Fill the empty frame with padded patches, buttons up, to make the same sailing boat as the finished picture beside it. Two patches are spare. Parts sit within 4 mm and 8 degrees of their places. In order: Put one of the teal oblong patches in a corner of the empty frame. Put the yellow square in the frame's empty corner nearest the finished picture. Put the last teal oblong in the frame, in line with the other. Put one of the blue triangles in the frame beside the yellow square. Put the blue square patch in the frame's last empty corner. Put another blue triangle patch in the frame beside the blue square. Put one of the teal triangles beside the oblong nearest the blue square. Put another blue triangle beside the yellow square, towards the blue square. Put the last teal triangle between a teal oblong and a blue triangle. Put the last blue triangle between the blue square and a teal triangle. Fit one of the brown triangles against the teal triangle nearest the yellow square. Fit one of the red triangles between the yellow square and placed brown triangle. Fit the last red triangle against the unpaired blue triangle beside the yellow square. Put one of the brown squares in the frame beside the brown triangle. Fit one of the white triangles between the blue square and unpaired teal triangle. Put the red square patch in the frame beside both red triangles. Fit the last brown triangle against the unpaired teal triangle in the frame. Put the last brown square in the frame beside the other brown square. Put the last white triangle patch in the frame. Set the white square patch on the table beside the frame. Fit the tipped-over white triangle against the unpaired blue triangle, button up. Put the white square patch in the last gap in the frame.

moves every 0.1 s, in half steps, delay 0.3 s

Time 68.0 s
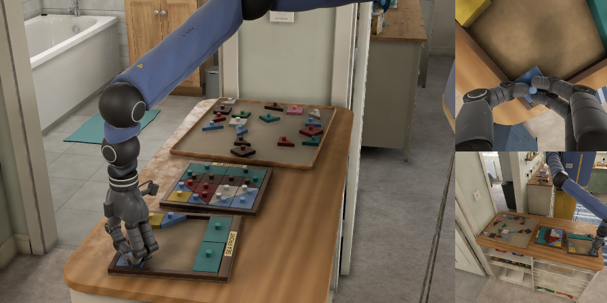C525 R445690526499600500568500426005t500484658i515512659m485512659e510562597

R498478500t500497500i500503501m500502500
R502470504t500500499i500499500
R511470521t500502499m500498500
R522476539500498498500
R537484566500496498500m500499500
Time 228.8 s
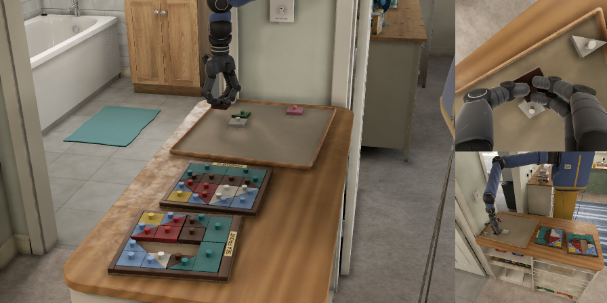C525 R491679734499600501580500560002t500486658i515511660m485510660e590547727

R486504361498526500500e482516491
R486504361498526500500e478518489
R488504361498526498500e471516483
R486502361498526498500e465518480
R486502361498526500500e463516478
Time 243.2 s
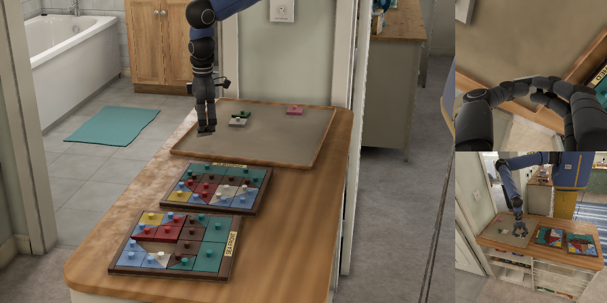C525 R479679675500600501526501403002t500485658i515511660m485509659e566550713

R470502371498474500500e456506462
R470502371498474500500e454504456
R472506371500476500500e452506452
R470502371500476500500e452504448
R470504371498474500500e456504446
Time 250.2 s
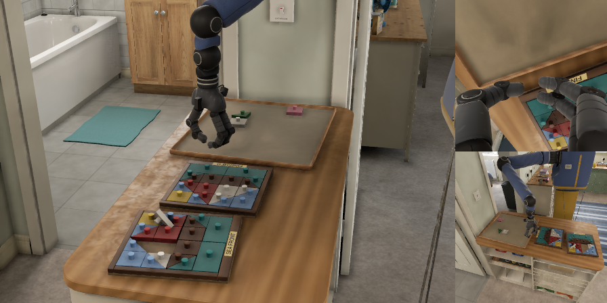C525 R487680663499600500574500433023t500477658i515522661m485522660e568544714

R537506622502512500500
R537504622502510500500
R535504620502510500500
R531506609502510498500e569508531
R528508595502508498500e557506525
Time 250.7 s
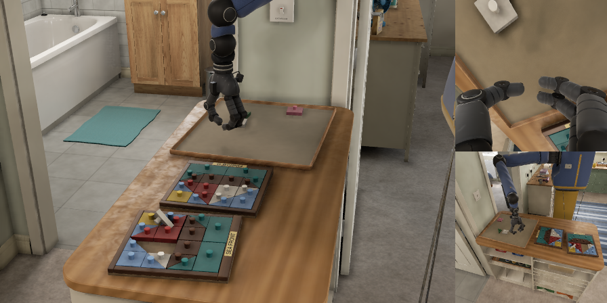C525 R497680698500600500567500426023t500477658i515522661m485522660e589544726

R519508573502506500500e545512518
R514508551500506500500e537510516
R507512528
R501512512
R498510502
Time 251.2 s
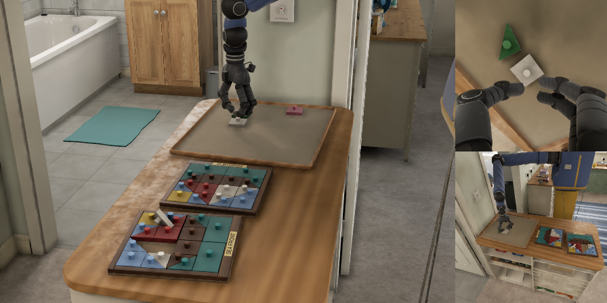C525 R506681724500600500561500421023t500477658i515522661m485522660e600545731

R498506498
hold
hold
hold
hold
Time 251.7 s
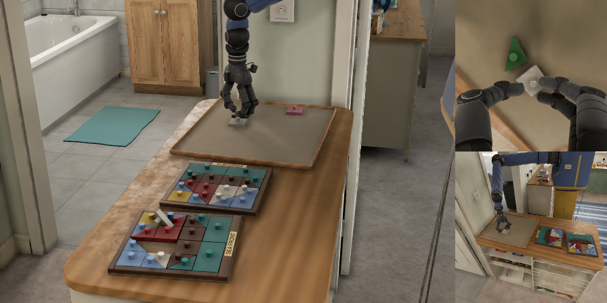C525 R507683727500600500560500420023t500477658i515522661m485522660e601545731

hold
R496502496
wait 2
R498502496
hold
R498504496t500503501i500495500m500495500
R496510496i500494500
R496518496t500504500i500494499m500494499
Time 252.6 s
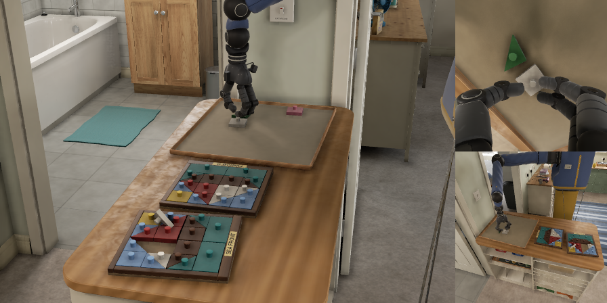C525 R506683727500600500560500420023t500477658i515522661m485522660e601545731

R496526496t500504500i500494500m500494500
R496532496t500504500i500495500m500495500
R496526496t500504500i500495500m500495500
R498516498t500504500i500494500m500495500
R498508498t500504500i500495500m500495500
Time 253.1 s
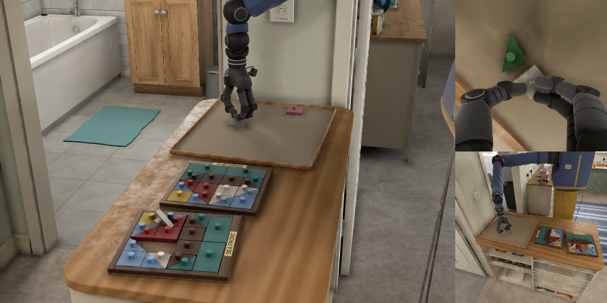C525 R506688726500600500560500420009t500482659i515513661m485513660e599547731

R500506496t500500499i500500499m500500499
Rt500501498i500499498m500499498
hold
Rt500503499m500498499
Ri500498500m500498500
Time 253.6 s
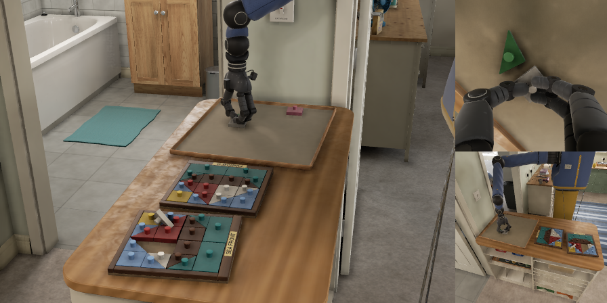C525 R506690726500600500560500420003t500485658i515510659m485510660e599548731

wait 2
R498494498
R498484498
R496472494
R497466488500498500500
R491466472500494500500e512488505
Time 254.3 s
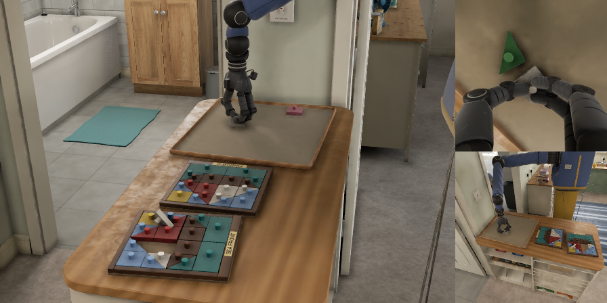C525 R506688726500600500560500420002t500485658i515509660m485510660e599548731

R488472451500490498500e496490498
R479482421502482498500e486494495
R472490399500476500500e471500487
R469498383500472498500e463502484
R467502374500470498500e455506480
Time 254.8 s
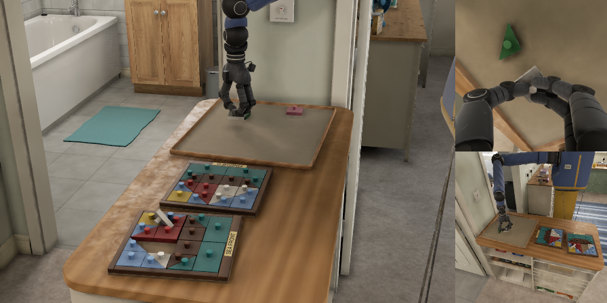C525 R504680716499600501567501426002t500485658i515509660m485510660e597543730

R466504370500468500500e451502476
R468506370498468500500e451498474
R468502372498468500500
R468500372500468500500
R468504370500468500500
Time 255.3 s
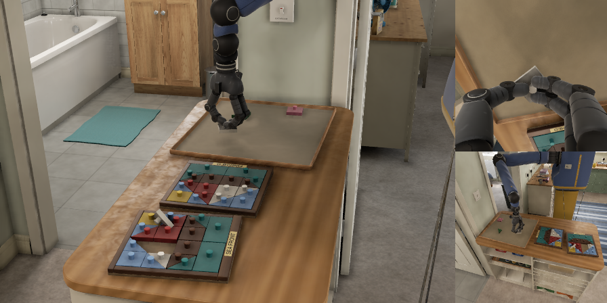C525 R496679683500600501585501447002t500485658i515509660m485510660e579542721

R468504368498468498500e444500460
R468502370498470498500e446498458
R468502372500470500500e448500456
R470504373500468500500e446504448
R466502370498468500500e446500444
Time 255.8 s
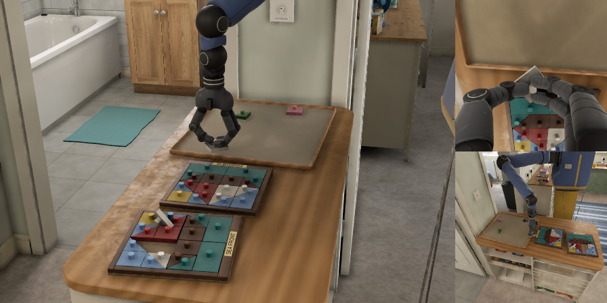C525 R487679647500600500597500475002t500485658i515509660m485510660e557541705

R468504372498468500500
R466500372500468500500
R468504372500470500500
R466504372500470502500e455500432
R470504373498468500500e457496428
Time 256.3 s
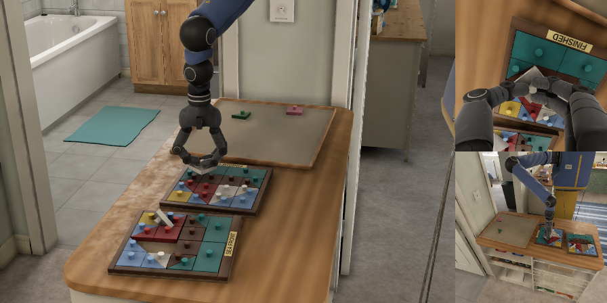C525 R479679612500600500600500506002t500485658i515509660m485510660e536541682

R468504372498468500500e461498428
R468504372500468502500
R468504372500468500500
R466502372500470500500
R467506376500470502500e474498415
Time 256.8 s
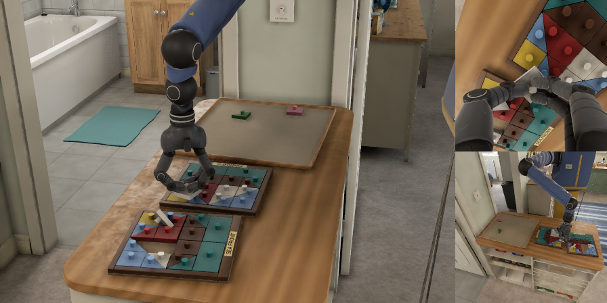C525 R470679578500600500594500535002t500485658i515509660m485510660e520542654

R471508385500472502500e479496421
R472508399498474502500e487498435
R479512421498480500500
R484512445500486500500
R489512468
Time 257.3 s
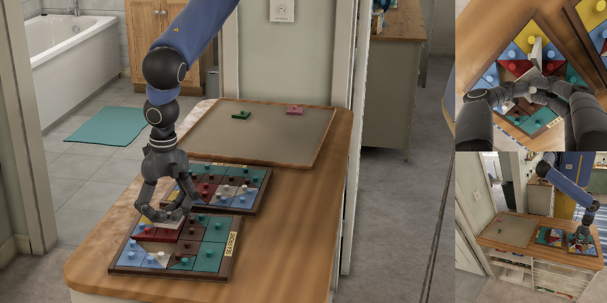C525 R462680545500600500581500559002t500485658i515509660m485510660e511543624

R495516484500496502500
R496514494
hold
hold
hold
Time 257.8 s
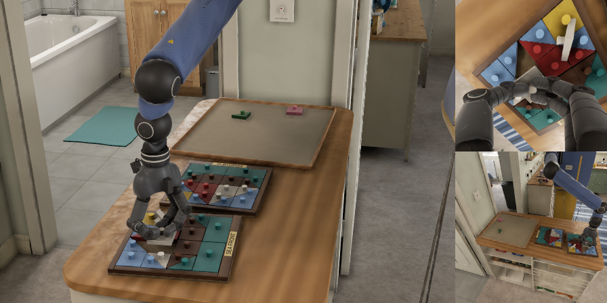C525 R460682537499600500576500565002t500485658i515509660m485510660e510546615

hold
hold
R498506500
hold
R498506500
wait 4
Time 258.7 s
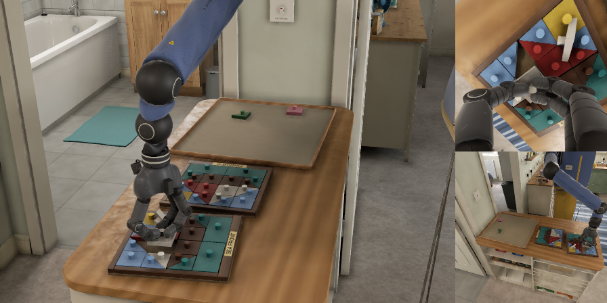C525 R461683537499600500576501565002t500485658i515509660m485510660e510546615

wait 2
R496502500
R498498500
R500494498500502498500
R504492496500506498500
R518492493500518500500
R537494488500532500500
R561498481500552500500
R581502478500568498500
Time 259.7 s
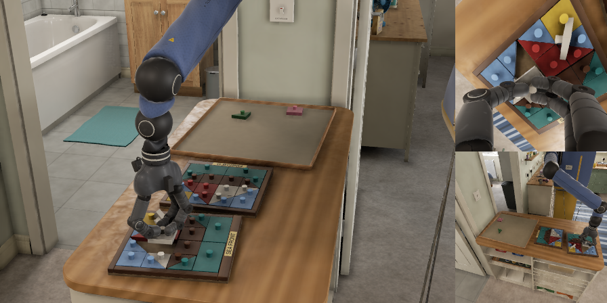C525 R462680537500600500579500562002t500485658i515509660m485510660e510545617

R591504474500576498500e508544556
R591504474500578498500e508544548
R589506474500576498500
R587506476500574498500
R587510476502572498500
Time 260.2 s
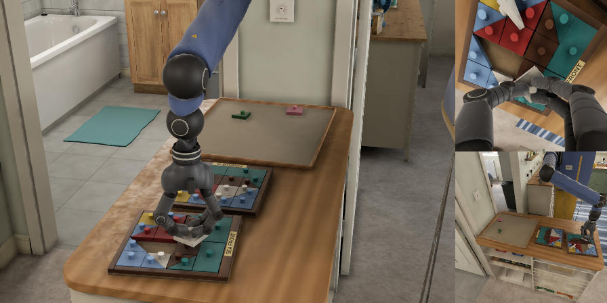C525 R482679532499600500600501509002t500485658i515509660m485510660e511554624

R585514476500572498500
R581518476500568498500e505530516
R565522481500556496500e502506506
R545522484500540498500e498480500
R524526491500522498500e500480508
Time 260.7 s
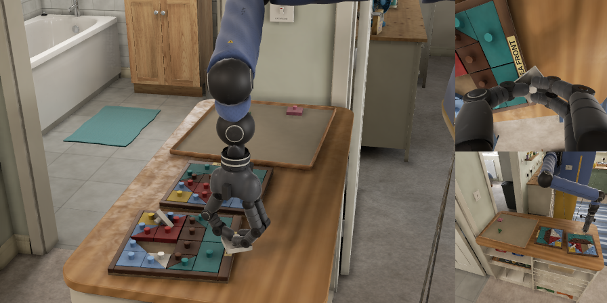C525 R507681526499600500582501443002t500485658i515509660m485510660e512565624

R510526494500510498500e501488514
R500520498e503494520
R498516500e503496524
R496516500e503500524
R498520500
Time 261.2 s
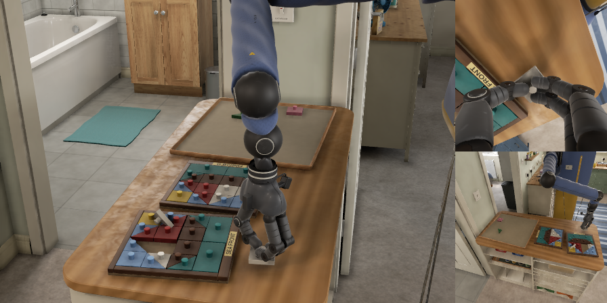C525 R516686523500600501565501424002t500485658i515509660m485510660e511562620

R496520498
R498518498
R498514498
R496512498
hold
